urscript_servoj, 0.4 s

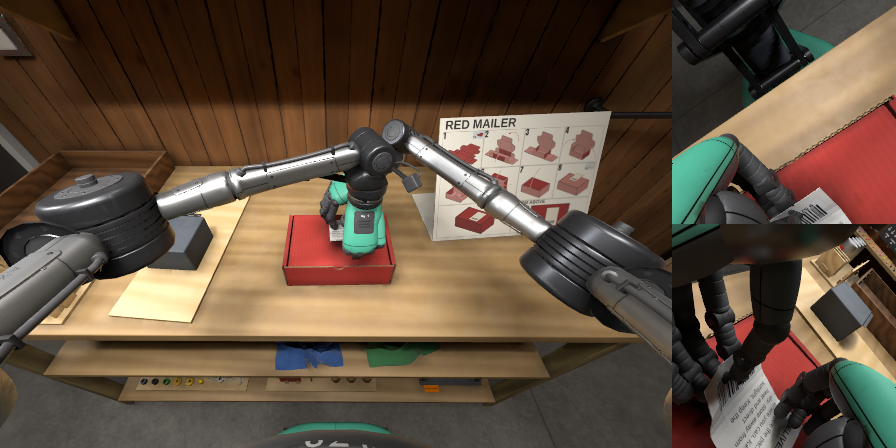R joints 64 19 -60 61 92 -79 -74, 528 -25 953, 3 2 -100, -26 97 1, 38, tips 15 20 124, 21 73 125, 4 73 125, -13 74 121, -27 76 109. L joints 75 11 -82 82 77 -96 -106, 454 -27 973, 53 7 -85, 85 3 53, 0, tips 15 -40 123, 21 -49 125, 5 -49 124, -13 -47 122, -27 -49 109. Torso joints 345. Base. Head 0 45. Camera 96 0 1402, 69 0 -73, 0 -100 0
servoj([1.1131, 0.3237, -1.0443, 1.0633, 1.6082, -1.3825, -1.2909]) # right
rq_move(153) # right
set_thumb([0.015, 0.020, 0.124]) # right
set_index([0.021, 0.073, 0.125]) # right
set_middle([0.004, 0.073, 0.125]) # right
set_ring([-0.013, 0.074, 0.121]) # right
set_little([-0.027, 0.076, 0.109]) # right
servoj([1.3139, 0.1834, -1.4288, 1.4280, 1.3432, -1.6773, -1.8491]) # left
rq_move(255) # left
set_thumb([0.015, -0.040, 0.123]) # left
set_index([0.021, -0.049, 0.125]) # left
set_middle([0.005, -0.049, 0.124]) # left
set_ring([-0.013, -0.047, 0.122]) # left
set_little([-0.027, -0.049, 0.109]) # left
set_torso([0.345])
set_base([0.000, 0.000, 0.0000])
set_head([-0.0024, 0.7778])

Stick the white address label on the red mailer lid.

servoj([1.1055, 0.3202, -1.0436, 1.0479, 1.6116, -1.3780, -1.3068]) # right
rq_move(154) # right
set_thumb([0.015, 0.021, 0.125]) # right
set_little([-0.027, 0.075, 0.109]) # right
servoj([1.3148, 0.1824, -1.4277, 1.4252, 1.3450, -1.6782, -1.8513]) # left
set_thumb([0.015, -0.039, 0.123]) # left
set_index([0.021, -0.050, 0.125]) # left
set_middle([0.005, -0.051, 0.124]) # left
set_ring([-0.013, -0.048, 0.122]) # left
set_little([-0.027, -0.050, 0.109]) # left
set_base([0.000, 0.000, 0.0004])
